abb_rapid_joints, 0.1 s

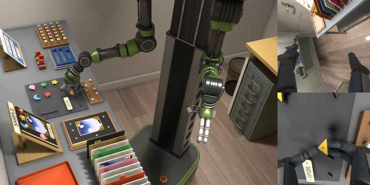R joints 42 -14 93 19 -38 152, 357 -440 -6, 5 -3 -100, -90 43 -6, 25, tips 0 -22 130, 12 20 130, -12 20 130. L joints 26 -18 138 0 -110 -1, 404 374 261, 69 32 -65, -59 -28 -76, 126, tips 0 75 145, 12 -74 147, -12 -74 147. Torso joints 761. Base. Camera 1414 688 1434, -62 -40 -68, -60 80 8
T_ROB_R: MoveAbsJ [42.5,-14.3,92.7,19.3,-37.8,152.1], vmax, fine, tool0;
T_ROB_R: g_MoveTo 24.9;
T_ROB_R: Set_thumb [0.0,-21.8,129.7];
T_ROB_R: Set_index [11.5,20.3,130.4];
T_ROB_R: Set_middle [-11.5,20.2,130.4];
T_ROB_L: MoveAbsJ [25.7,-18.4,138.0,0.3,-110.1,-0.7], vmax, fine, tool0;
T_ROB_L: g_MoveTo 126.1;
T_ROB_L: Set_thumb [0.0,75.2,145.4];
T_ROB_L: Set_index [11.5,-74.1,146.5];
T_ROB_L: Set_middle [-11.5,-74.1,146.5];
Set_torso [761.3];
Set_base [0.0,0.0,0.0];

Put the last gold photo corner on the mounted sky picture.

T_ROB_R: MoveAbsJ [42.6,-14.2,92.4,19.4,-37.6,151.8], vmax, fine, tool0;
T_ROB_R: g_MoveTo 19.5;
T_ROB_R: Set_thumb [0.0,-16.8,129.7];
T_ROB_R: Set_index [11.5,16.2,130.4];
T_ROB_R: Set_middle [-11.5,16.1,130.4];
T_ROB_L: MoveAbsJ [25.7,-18.4,138.0,0.3,-110.2,-0.6], vmax, fine, tool0;
Set_base [0.0,0.1,0.0];
